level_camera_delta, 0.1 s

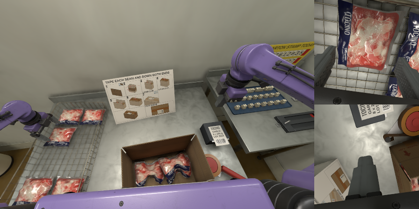R 263 406 298, 0 100 0, 7 0 -100, 0. L -590 629 276, 0 100 0, 3 0 100, 94. Base. Head -4 54. Camera 733, 0 81 59, 100 0 0

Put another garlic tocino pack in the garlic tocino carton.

R500500500500500500500 L501552499500500500500 B500500500
